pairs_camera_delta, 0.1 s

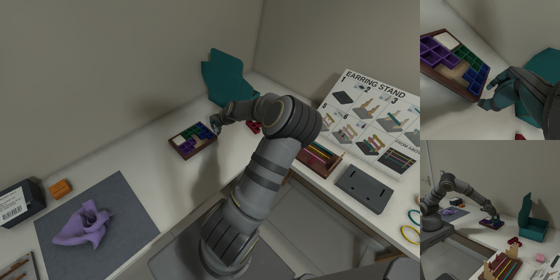R 25 -44 870, -1 65 76, -52 -65 55, 16, tips 13 19 105, 13 58 106, 6 36 62. Base. Camera 1505, 0 -65 -76

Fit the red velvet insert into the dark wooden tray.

position x=+67 y=+19 z=-16 rotation rx=+0.0 ry=+9.4 rz=+11.1 grip=-3 thumb thumb_x=+0 thumb_y=+1 thumb_z=+0 index index_x=+0 index_y=-1 index_z=+0 middle middle_x=+0 middle_y=+0 middle_z=-1 | base forward=+0 left=+0 turn_left=+0.0
